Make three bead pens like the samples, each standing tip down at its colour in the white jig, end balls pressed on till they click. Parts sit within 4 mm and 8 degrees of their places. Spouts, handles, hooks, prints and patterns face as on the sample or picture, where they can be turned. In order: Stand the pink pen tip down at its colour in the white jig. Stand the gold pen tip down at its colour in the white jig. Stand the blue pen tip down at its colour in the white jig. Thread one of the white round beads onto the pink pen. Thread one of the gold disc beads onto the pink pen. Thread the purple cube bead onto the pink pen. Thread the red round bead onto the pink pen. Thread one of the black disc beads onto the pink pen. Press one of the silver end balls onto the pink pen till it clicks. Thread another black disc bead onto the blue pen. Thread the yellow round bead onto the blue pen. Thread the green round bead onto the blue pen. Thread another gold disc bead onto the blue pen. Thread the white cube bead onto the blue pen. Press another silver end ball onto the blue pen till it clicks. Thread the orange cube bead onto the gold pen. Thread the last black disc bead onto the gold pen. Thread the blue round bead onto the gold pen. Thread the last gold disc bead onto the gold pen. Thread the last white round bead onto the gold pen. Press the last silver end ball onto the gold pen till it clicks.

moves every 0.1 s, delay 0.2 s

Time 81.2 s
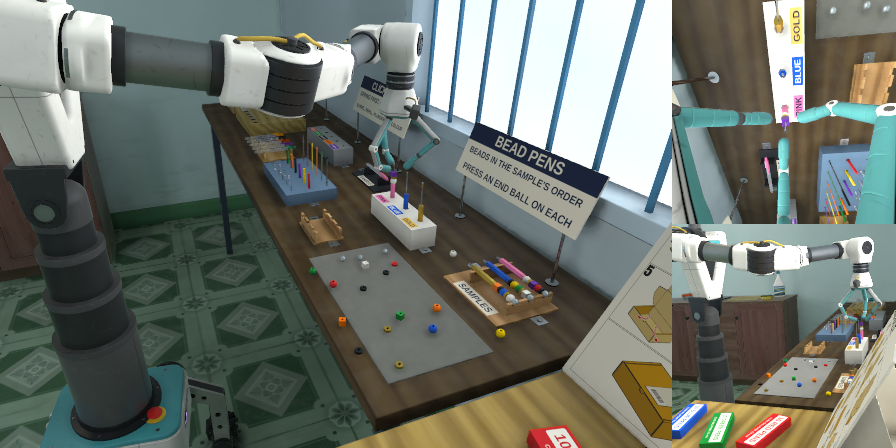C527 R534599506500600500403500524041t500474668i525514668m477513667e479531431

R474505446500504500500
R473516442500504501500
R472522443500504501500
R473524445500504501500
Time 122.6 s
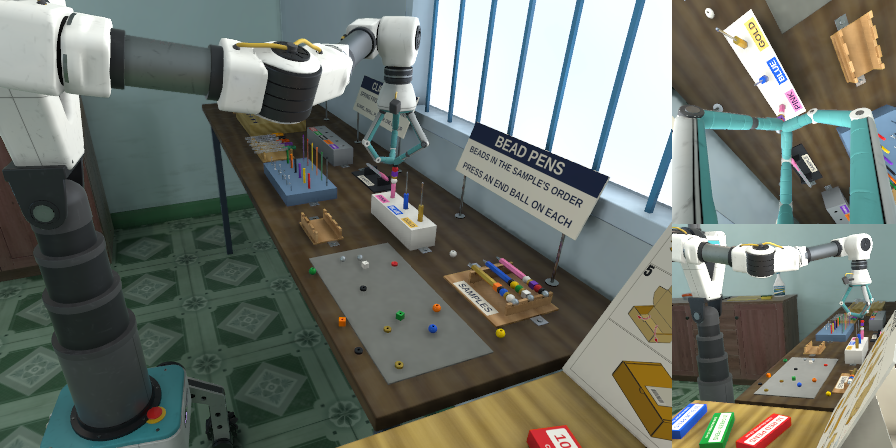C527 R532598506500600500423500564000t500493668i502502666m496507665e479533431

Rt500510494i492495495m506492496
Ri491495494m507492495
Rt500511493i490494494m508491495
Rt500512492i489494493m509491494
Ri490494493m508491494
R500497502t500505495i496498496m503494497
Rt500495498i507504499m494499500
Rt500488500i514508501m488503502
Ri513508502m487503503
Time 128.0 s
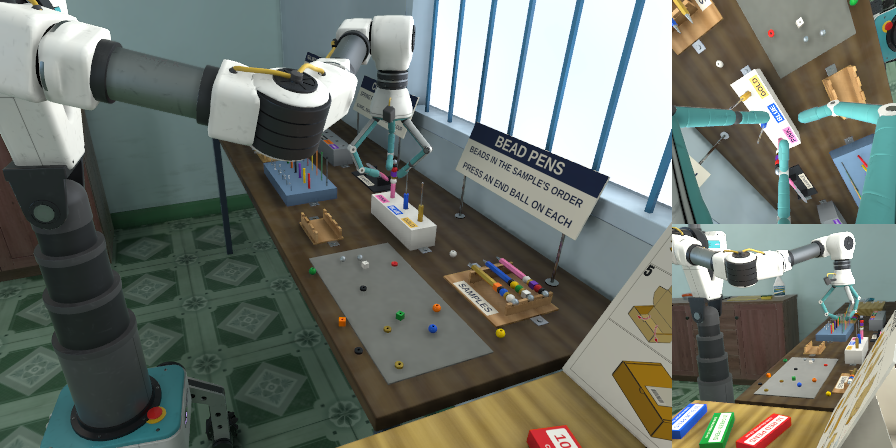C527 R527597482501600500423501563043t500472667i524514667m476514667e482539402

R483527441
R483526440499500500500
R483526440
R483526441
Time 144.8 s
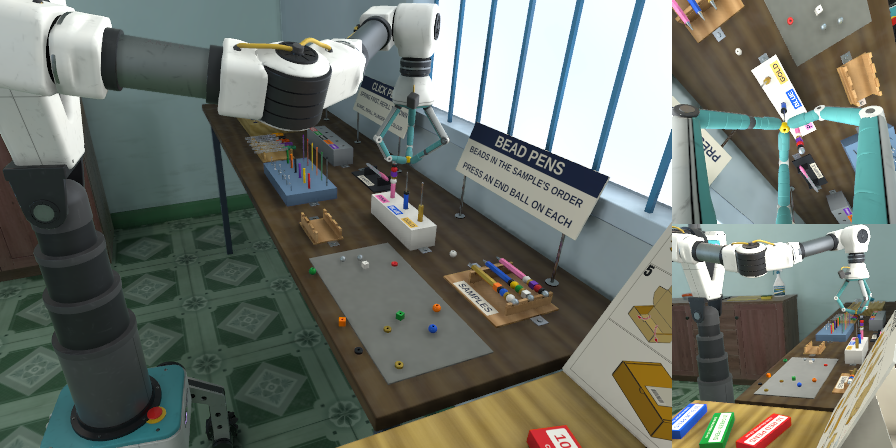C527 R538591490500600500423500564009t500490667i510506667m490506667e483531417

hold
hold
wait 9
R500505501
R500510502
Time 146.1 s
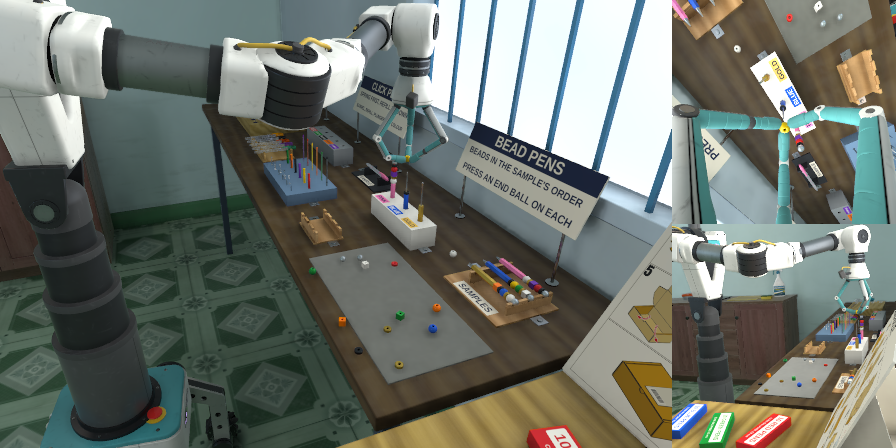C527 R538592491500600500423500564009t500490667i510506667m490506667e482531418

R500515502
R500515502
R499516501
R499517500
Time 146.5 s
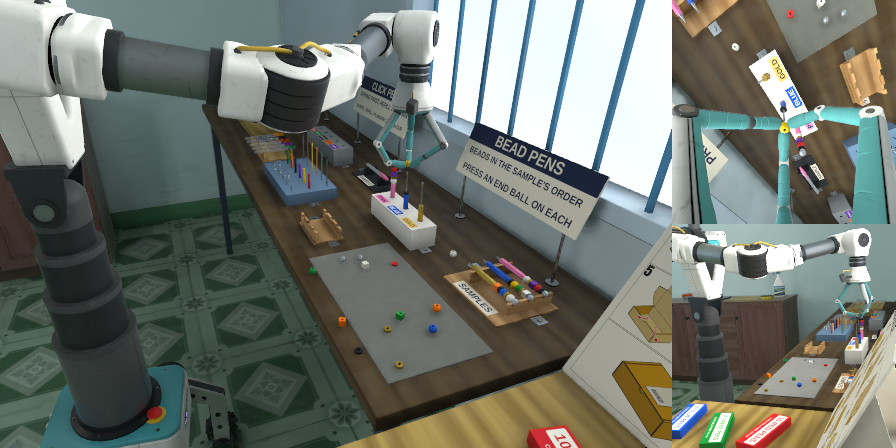C527 R539596491500600500423500563009t500490667i510506667m490506667e482533419

R499522500
R499525500
R499524500
R499519501
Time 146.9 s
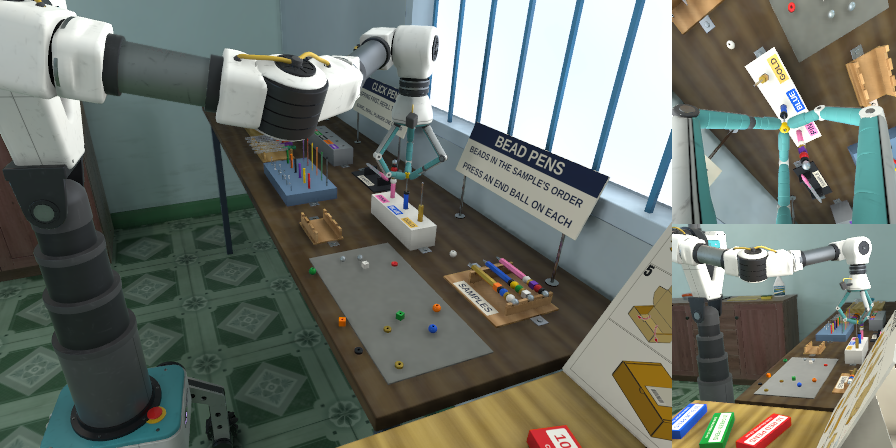C527 R539602491500600500423500564009t500490667i510506667m490506667e481536419

R498511501
hold
hold
hold
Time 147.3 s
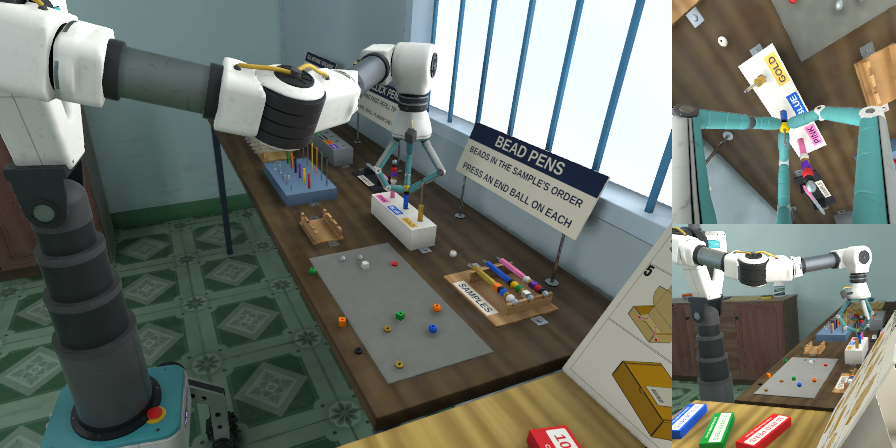C527 R539609491500600500423500564009t500490667i510506667m490506667e480539420

R499500501t500502499i498499499m502499499
Rt500500499i499500500m501500500
Rt500499500i501500500m499500500
Rt500498500i501501500m499501500
R499499500t500498500i502501500m498501500
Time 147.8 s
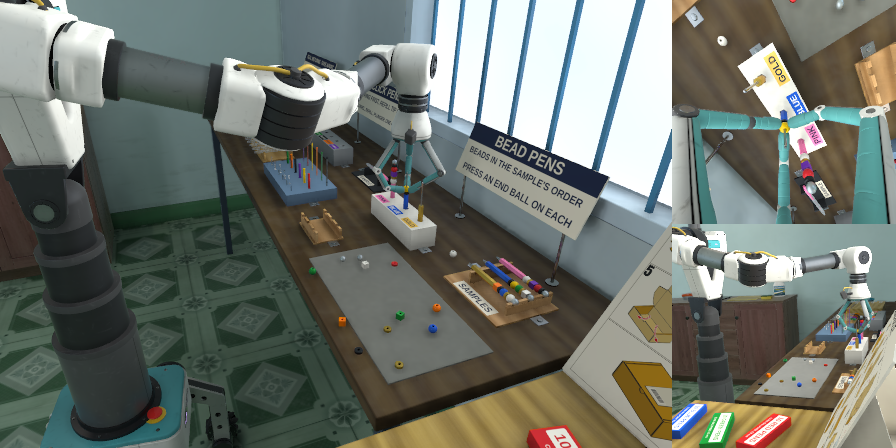C527 R539609491500600500423500564011t500489667i511506667m490506667e480540420

R499498500t500497500i502501500m498501500
R499492500t500492500i507504500m493504500
R498482500t500487501i511506500m489507500
R498467501t500489501m490506500e505482499
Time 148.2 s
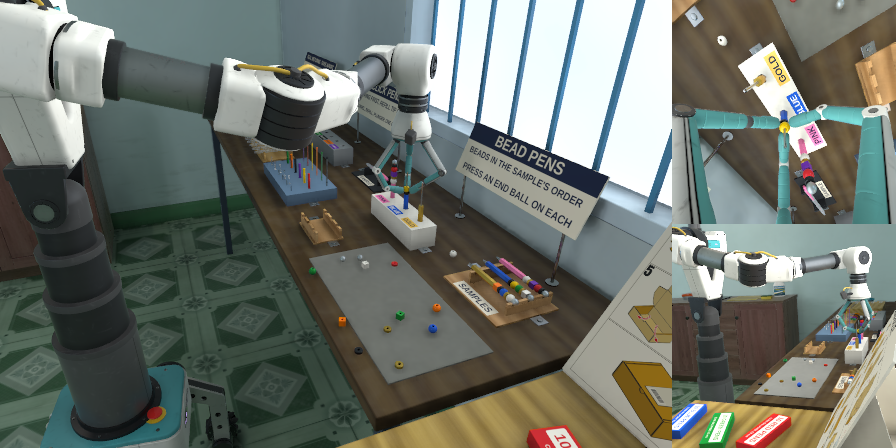C527 R539609491500600500423500564016t500486667i513507667m488507667e480540420

R497456500t500494500i505503500
R493454494
R485462487t500499500
R474484476
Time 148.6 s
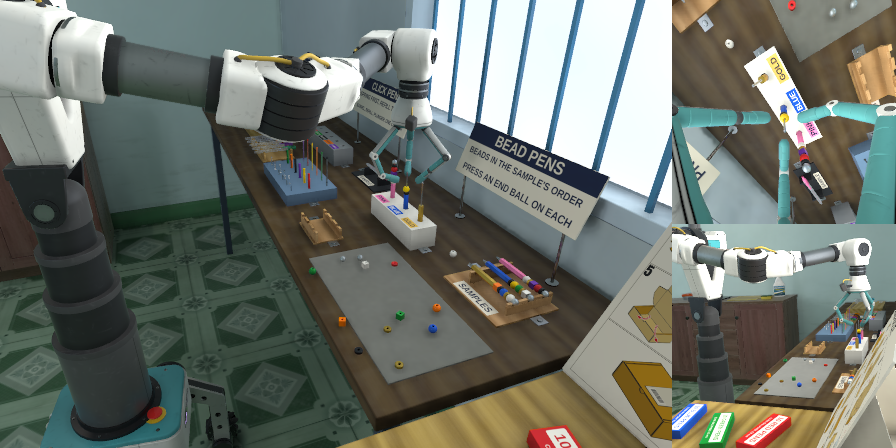C527 R539598491501600500423500563042t500473667i524514667m476514667e482533417

R465506467
R460522461
R458528460
R457529460
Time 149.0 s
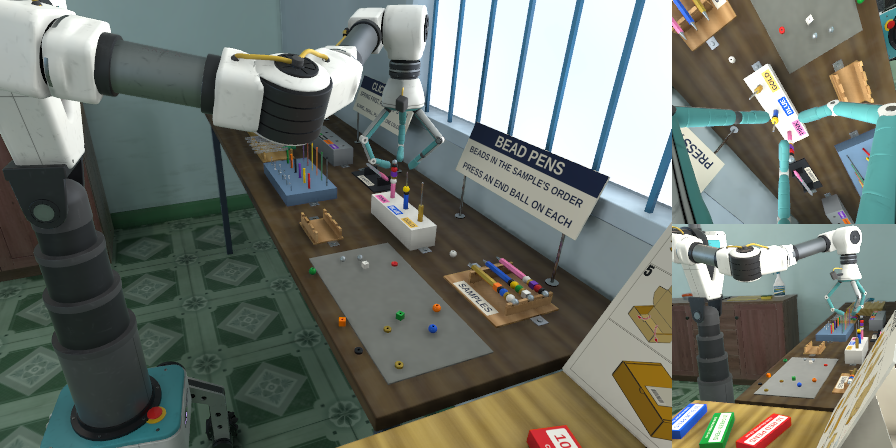C527 R532593484501600500423501564043t500472668i524514667m476514667e483536407

R456529460
R457528460
R457528461e483517451
R458528461
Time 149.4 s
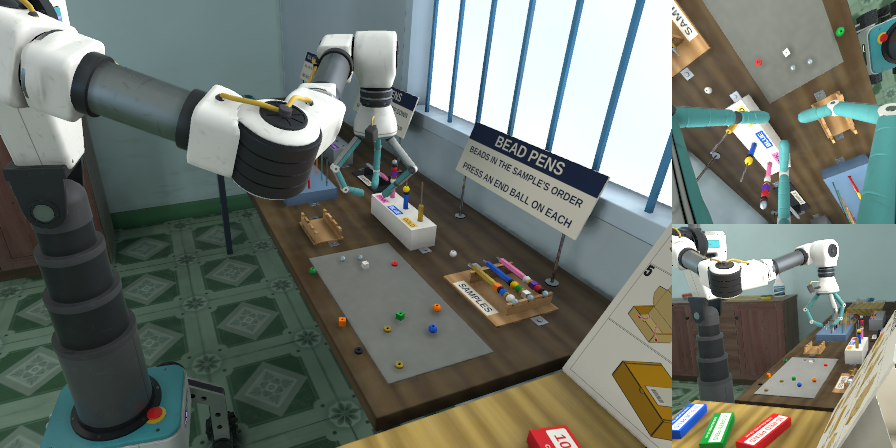C527 R517603470501600501423501564043t500472668i524514667m476514667e479546387

R457529461
R459528462
R461527465
R469524472
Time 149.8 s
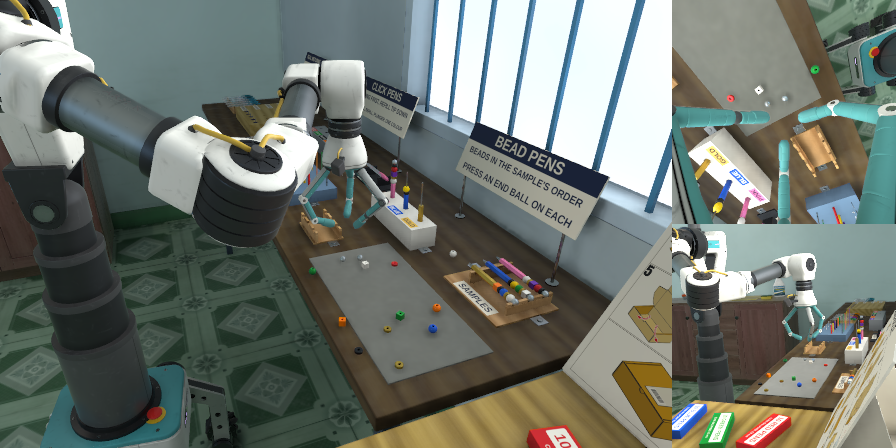C527 R500615455501600500423501564043t500472668i524514667m476514667e469553366

R477520479
R485515487
R490511492
R494507496
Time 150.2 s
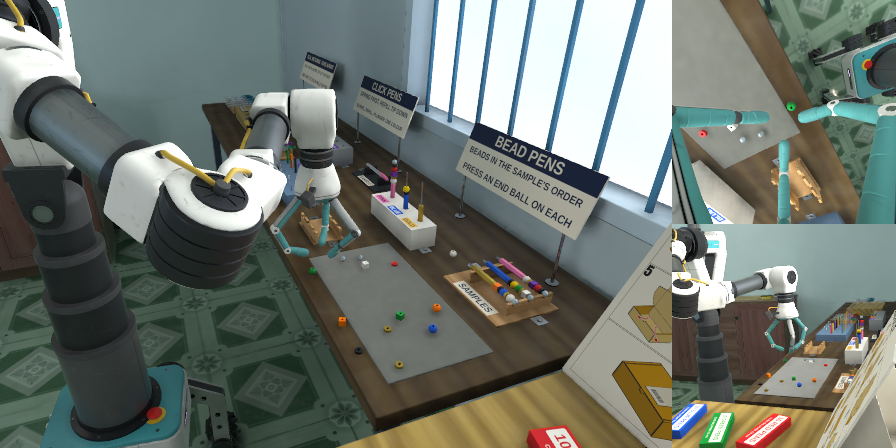C527 R491622446501600500423500564043t500472668i524514667m476514667e464556358

R496505498
hold
hold
hold
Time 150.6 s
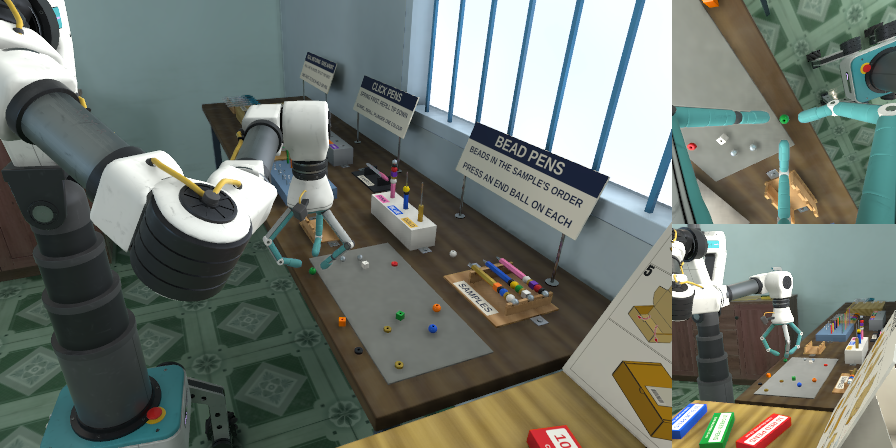C527 R488626443500600500423500564043t500472668i524514667m476514667e462557355

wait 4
R499505501t500505500i496498500m504497500
R499510501
R499513501t500505500i496498500m504498500
R499511501t500505500i496497500m504498500
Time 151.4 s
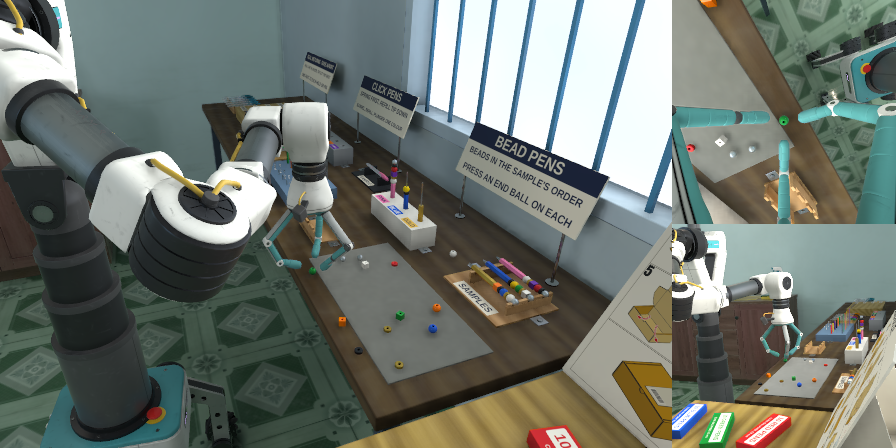C527 R488627443500600500423500564037t500475668i522513667m478513667e461557356

R499507500t500505500i496497500m504498500
R499503500t500505500i496498500m504498500
Rt500505500i496498500m504498500
Rt500505500i496498500m504498500
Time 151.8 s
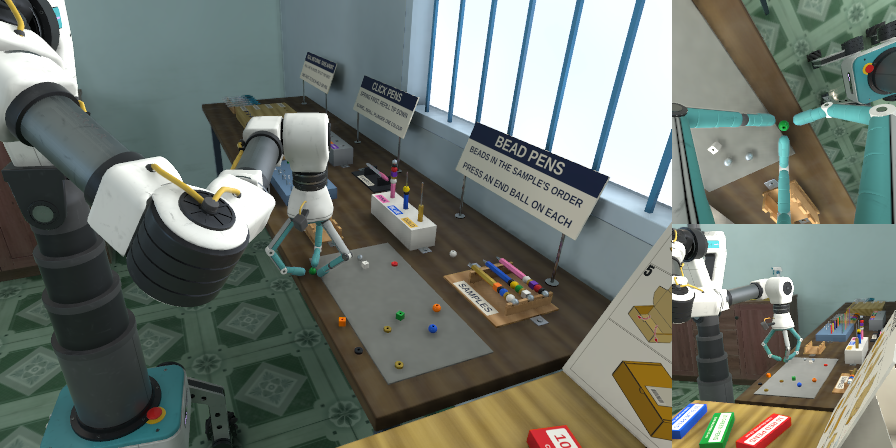C527 R488631443500600500423500563026t500481667i517510667m482510667e461559356

Rt500504500i496498500m504497500
Rt500504500i496498500m504497500
Rt500504500i496498500m504498500
R499498501t500500501i496497500m500500501
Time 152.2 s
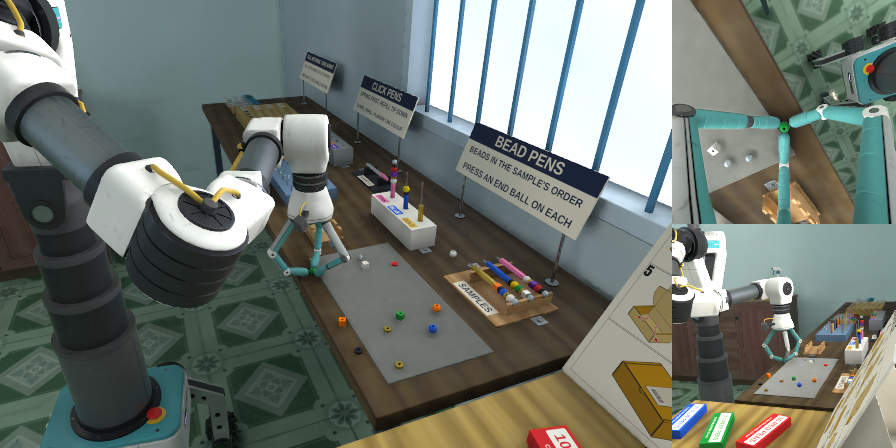C527 R488631443500600500423500564013t500488667i512507667m488507667e461559356

R500491502t500501499i498499499m502499499
R502483504t500504497i496497496m505497496
R511472512m506497496
R521467522t500503498i497498498m504498498
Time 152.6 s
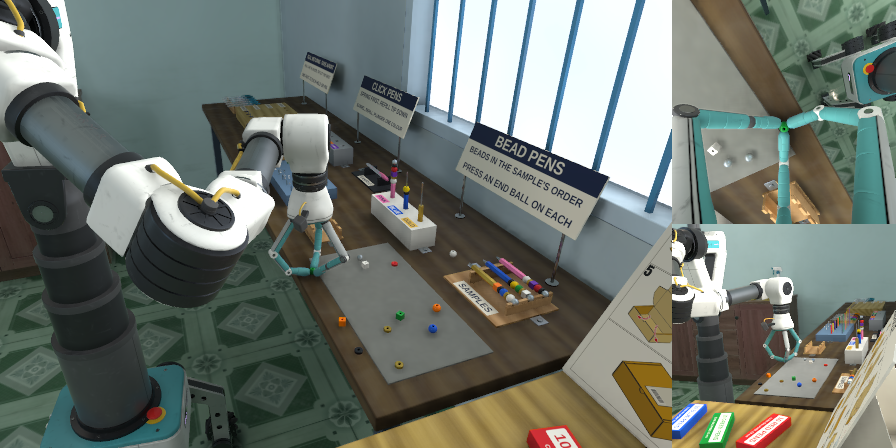C527 R488630443500600500423500564011t500489668i510506668m489506668e461559356

R532464533
R538465539
R540465542
R541465543i496498498m504497498
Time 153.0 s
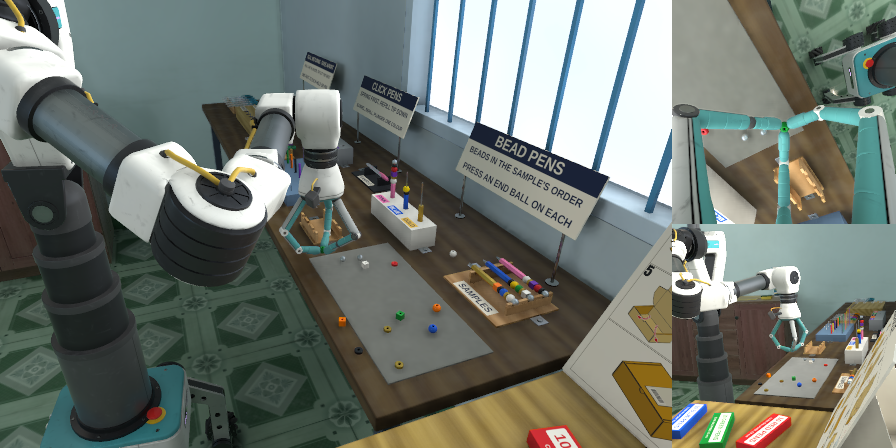C527 R495620449500600500423500564009t500490666i510505667m490506667e466555362

R541465543
R541466543
R542466542
R541466542
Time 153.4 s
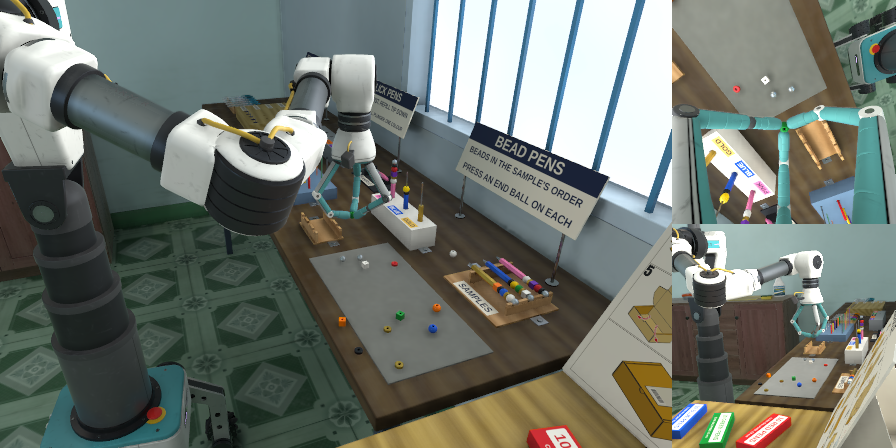C527 R510609464500600500423500563009t500490666i510506667m490506667e476549380

R541467542
R539469541i495498498
R534477535t500504498m505497497
R527485528i495498497
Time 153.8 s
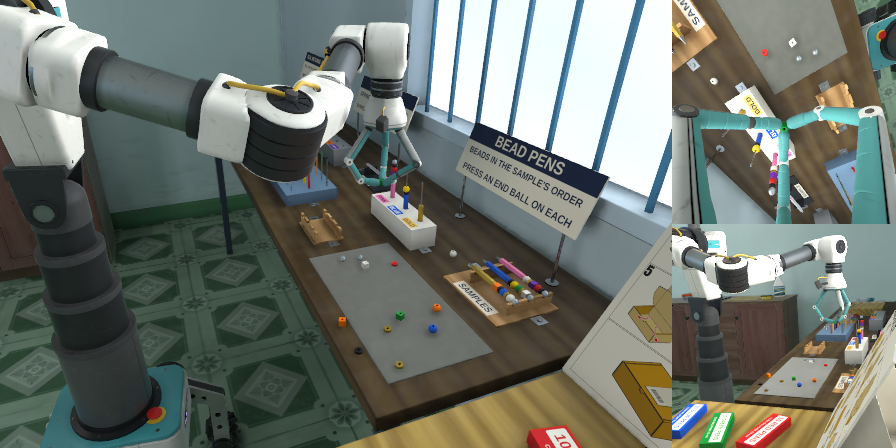C527 R525597478499600500423500564009t500490666i510506667m490506667e482540399

R519493520
R513496514
R508498509
R505499506
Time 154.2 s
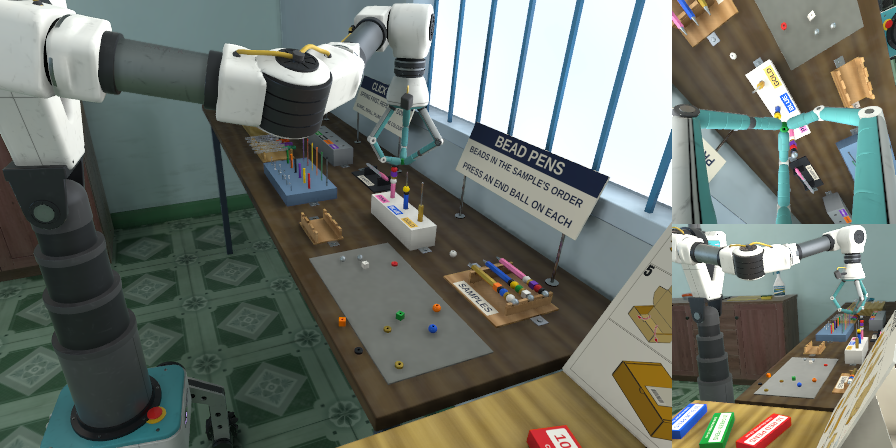C527 R537591489499600500423500563009t500490666i509506667m490506667e483532416

hold
hold
hold
hold
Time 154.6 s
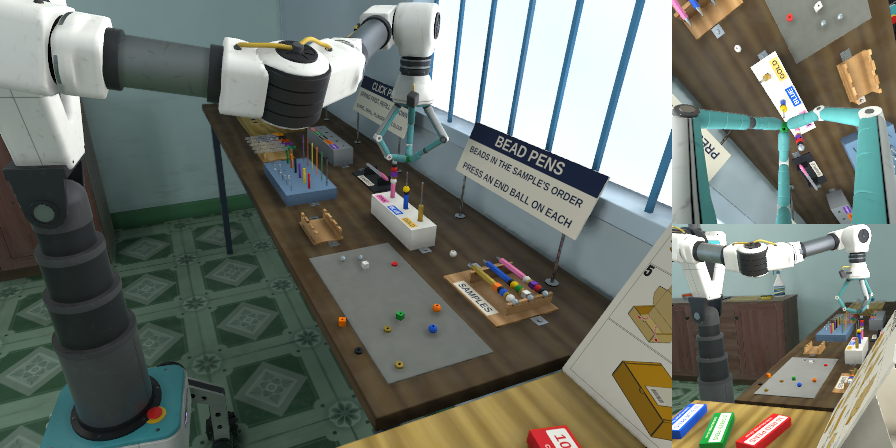C527 R539591491500600500423500563009t500490666i509506667m490506667e482531419

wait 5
R499503500
R499508500
R498513500
R498514501
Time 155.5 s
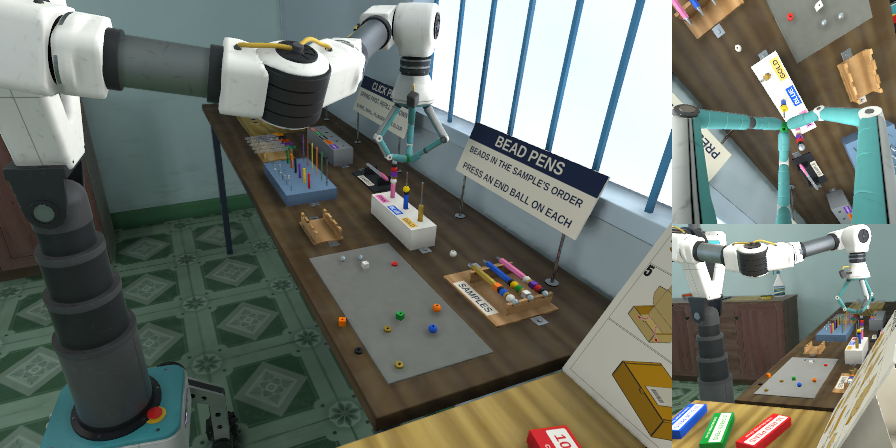C527 R539591491500600500423500564009t500490666i509506667m490506667e482531418

R498514501
R499513501
R499516500
R499519500
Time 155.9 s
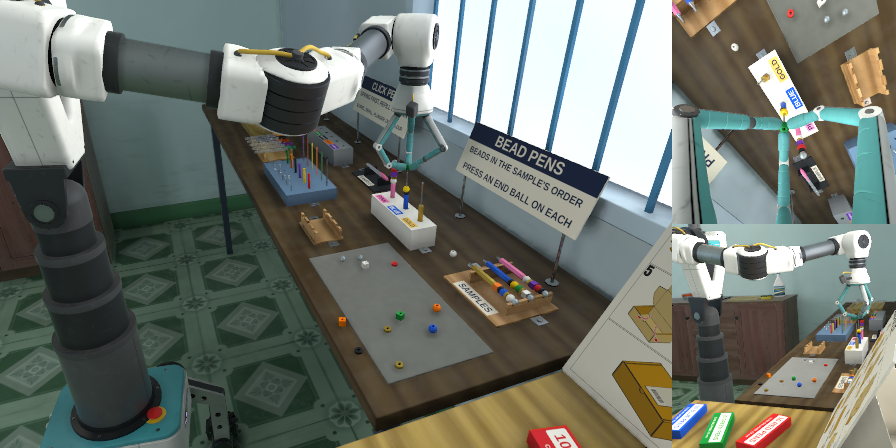C527 R539596491500600500423500564009t500490666i509506667m490506667e482534418

R499519501
R499515501
R499508501
hold
